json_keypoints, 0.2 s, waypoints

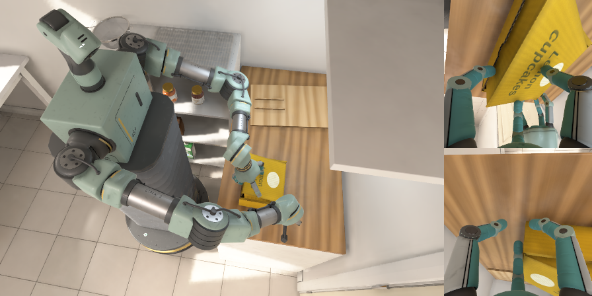R 648 -129 58, 13 24 -96, -87 49 1, 44, tips 0 -30 147, 26 15 146, -26 15 146. L 511 -43 115, 30 -1 -95, 49 86 15, 87, tips 0 52 146, 44 -26 147, -45 -26 146. Base. Camera 477 -448 1099, -10 48 -87, 99 17 -2
{"right": {"points": [632.9, -157.2, 173.5, 676.2, -144.3, 57.8, 620.1, -112.7, 58.2], "thumb": [0.0, -30.0, 146.7], "index": [26.3, 15.2, 146.3], "middle": [-26.0, 15.4, 146.4]}, "left": {"points": [475.3, -42.4, 229.2, 537.4, 2.7, 122.6, 485.2, -89.2, 106.9], "thumb": [0.0, 51.6, 146.2], "index": [43.7, -25.8, 146.6], "middle": [-44.9, -26.0, 146.4]}, "base": [0.0, 0.0, 0.000]}

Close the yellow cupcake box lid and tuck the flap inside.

{"right": {"points": [633.0, -157.5, 173.6, 676.4, -144.6, 57.8, 620.0, -112.9, 58.3], "index": [26.5, 15.2, 146.3], "middle": [-26.1, 15.7, 146.3]}, "left": {"points": [476.4, -42.0, 229.9, 530.1, 2.5, 118.9, 476.6, -87.9, 107.1], "thumb": [0.0, 51.8, 146.2], "index": [44.7, -25.8, 146.6], "middle": [-40.9, -28.0, 147.4]}, "base": [-0.1, -0.1, 0.000]}
